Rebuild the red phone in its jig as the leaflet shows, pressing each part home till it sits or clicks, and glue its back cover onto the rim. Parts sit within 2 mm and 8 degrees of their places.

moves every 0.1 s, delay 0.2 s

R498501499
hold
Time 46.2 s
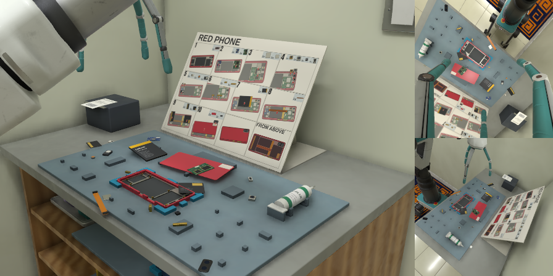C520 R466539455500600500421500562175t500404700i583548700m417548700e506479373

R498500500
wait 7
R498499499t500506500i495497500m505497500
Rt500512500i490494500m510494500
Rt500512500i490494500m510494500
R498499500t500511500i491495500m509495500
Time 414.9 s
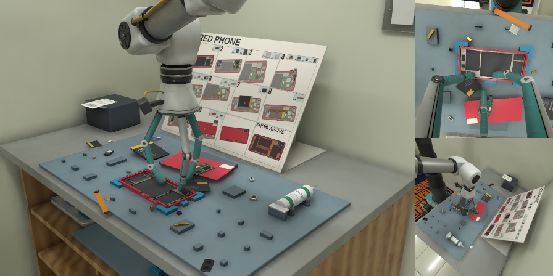C520 R487597445498600496467503594048t500470700i526515699m473515700e513488366

hold
hold
Rt500492502
hold
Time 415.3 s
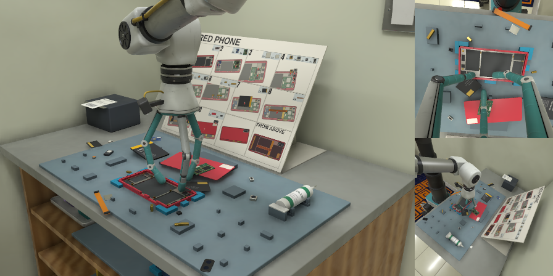C520 R487597445498600496467503594048t500470700i526515699m473515700e513488366

hold
hold
hold
hold
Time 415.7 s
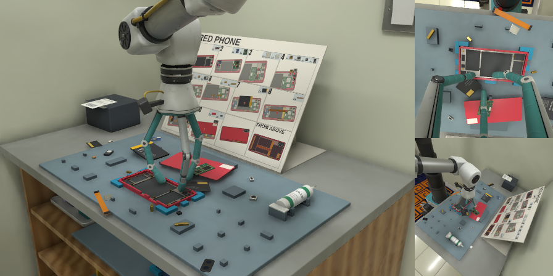C520 R487597445498600496467503594048t500470699i526515699m473515700e513488366

hold
hold
hold
hold
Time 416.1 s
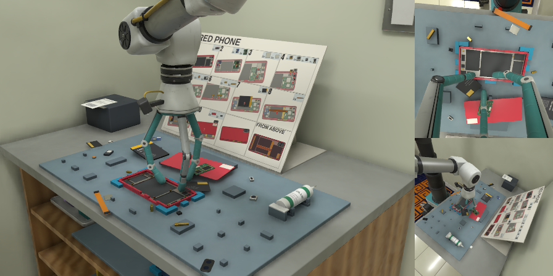C520 R487597445498600496467503594048t500470699i526515699m473515700e513488366

hold
hold
hold
hold
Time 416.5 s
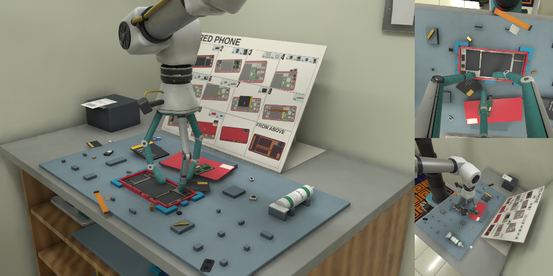C520 R487597445498600496467503594048t500470699i526515699m473515700e513488366

hold
hold
Rt500492503
hold
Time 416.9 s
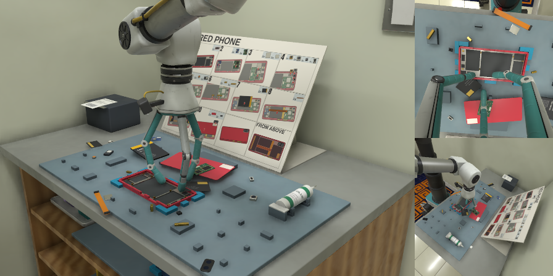C520 R487597445498600496467503594048t500470699i526515699m473515700e513488366

hold
Rt500492502
hold
R501510496
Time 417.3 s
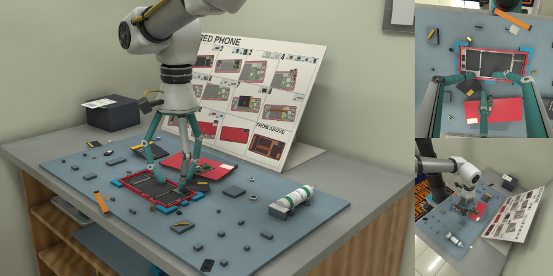C520 R487597445498600496467503594048t500470700i526515699m473515700e513487366

hold
hold
hold
hold
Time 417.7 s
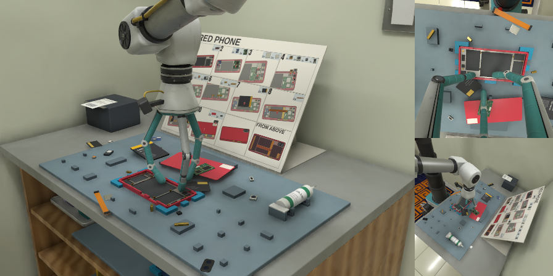C520 R487597445498600496467503594048t500470700i526515699m473515700e513488366

hold
hold
hold
hold
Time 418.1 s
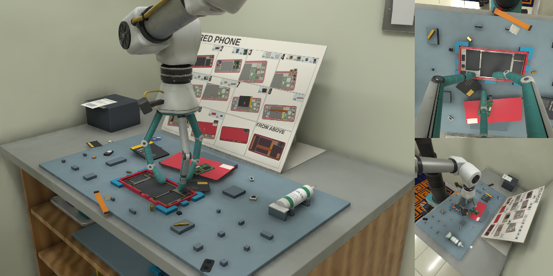C520 R487597445498600496467503594048t500470700i526515699m473515700e513488366

hold
hold
hold
hold
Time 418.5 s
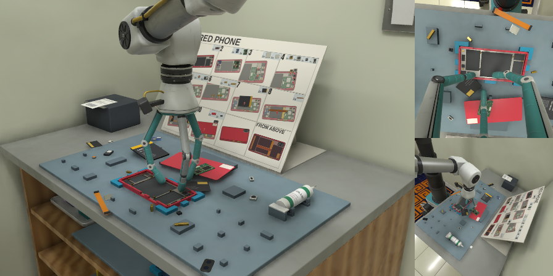C520 R487597445498600496467503594048t500470700i526515699m473515700e513488366

hold
Rt500492501
hold
hold
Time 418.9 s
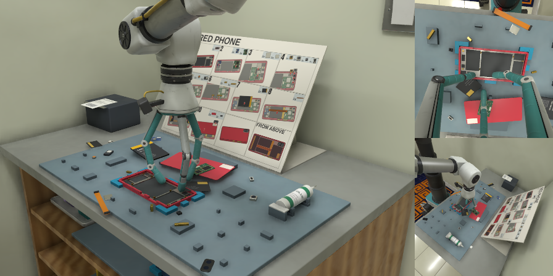C520 R487597445498600496467503594048t500470700i526515699m473515700e513488366

hold
hold
Rt500492503
hold
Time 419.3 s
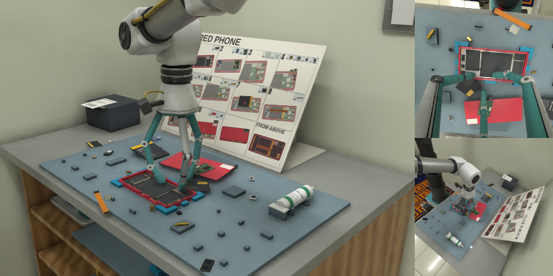C520 R487597445498600496467502594048t500470699i526515699m473515700e513488366

hold
hold
hold
hold
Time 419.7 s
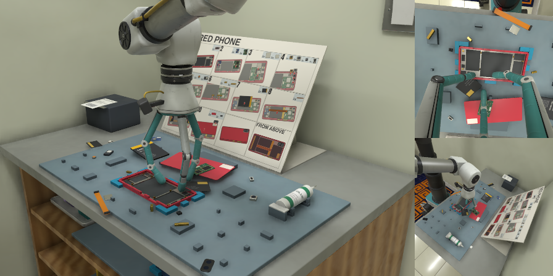C520 R487597445498600496467503594048t500470699i526515699m473515700e513488366

hold
hold
hold
hold
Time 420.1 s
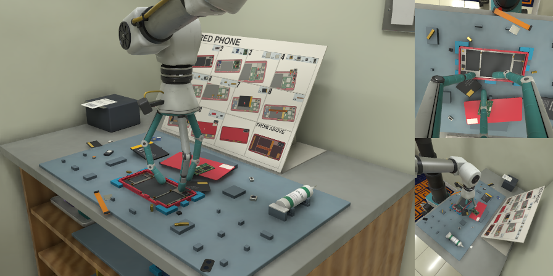C520 R487597445498600496467503594048t500470699i526515699m473515700e513488366

hold
Rt500491503
hold
hold
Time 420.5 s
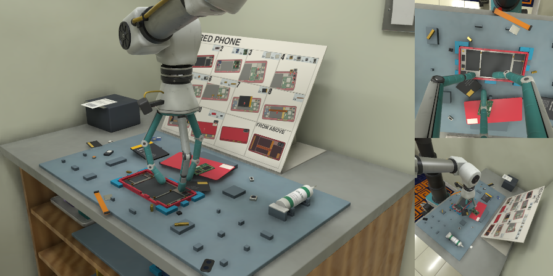C520 R487597445498600496467503594048t500470699i526515699m473515700e513488366

hold
hold
hold
hold
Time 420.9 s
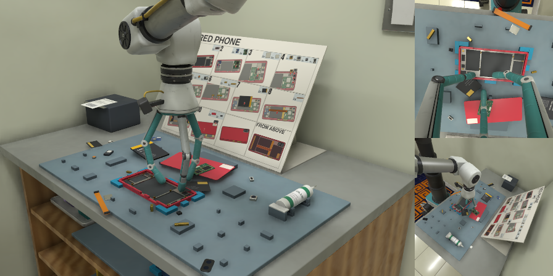C520 R487597445498600496467503594048t500470700i526515699m473515700e513488366

hold
hold
hold
hold
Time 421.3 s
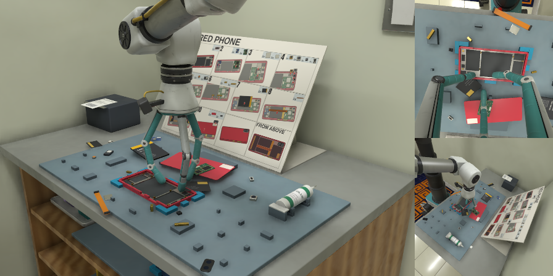C520 R487597445498600496467503594048t500470700i526515699m473515700e513488366

hold
hold
hold
Rt500491502
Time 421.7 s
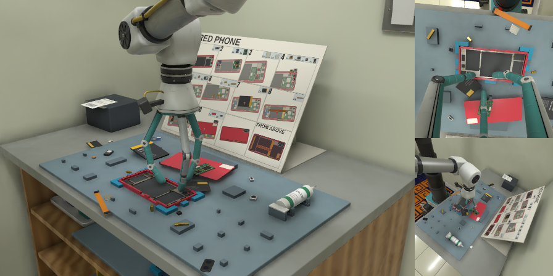C520 R487597445498600496467503594048t500470700i526515699m473515700e513488366

hold
hold
R499510497
R497509498t500492502
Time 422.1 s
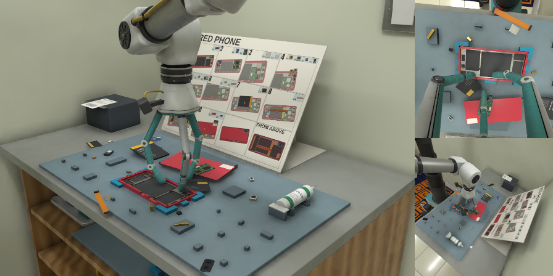C520 R487597445498600496467503594048t500470700i526515699m473515700e513488366

R495509498
R493509499
R492508499
R490507499t500495501
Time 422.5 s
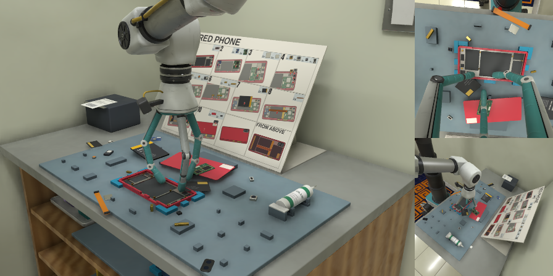C520 R487597445498600496467503594049t500468700i526515699m473515700e513488366

R490503499t500497501
R491498498t500499501
R493492498t500501501
R496487498501500501500t500497500i504503500m496502500
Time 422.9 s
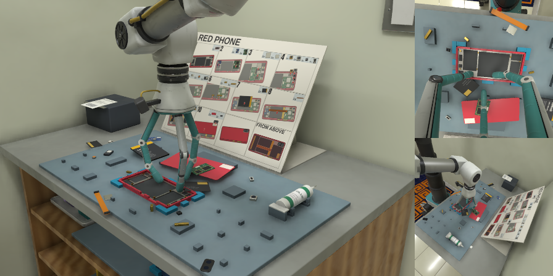C520 R485597446498600496466503594052t500464700i526515699m473515700e513488367

R497487498501496500500t500499499
R498490497501491499500t500501499m497502500
R497495497501486499500
R498498497501483499500
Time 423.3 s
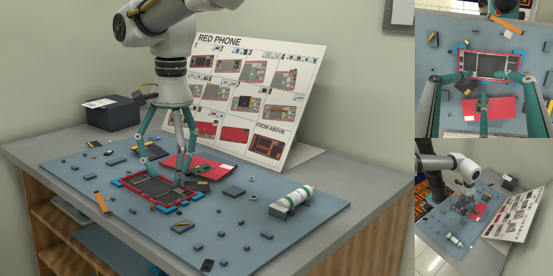C520 R484593445497600497464502593058t500463700i530518699m470517700e513487366

R498500496501481499500
R498501495501480498500
R497501495501480498500
R497501495500481498500e501496503
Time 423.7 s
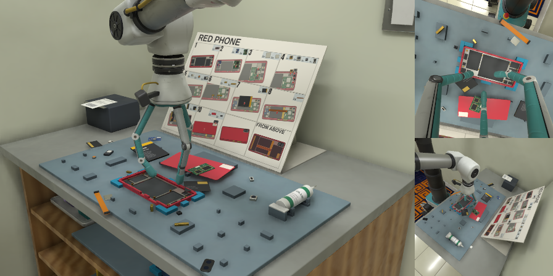C520 R484592444499600498447501585057t500465700i530518699m470517700e514486365

R498501496500481498500e501496503
R498502495500481498500e501496503
R498501496501480498500e501496501
R498501495500480498500e501496501
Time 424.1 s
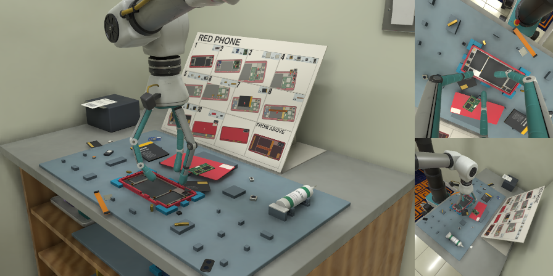C520 R484592443501600499430502571057t500465700i530518699m470517700e514484365

R498501496500481498500e501496501
R497502495500481498500e501497501
R497502495500481498500
R498501495500480498500
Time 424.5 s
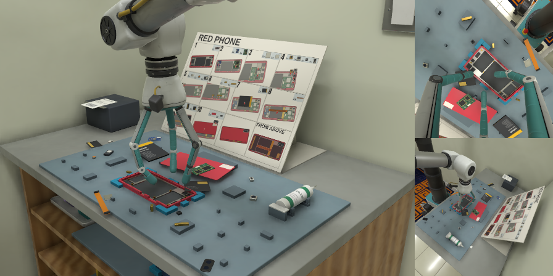C520 R484593442504600500415503553057t500465700i530518699m470517700e515483364

R498501495499481498500
R498501496499481497500
R497501496499481497500
R497501495500480497500
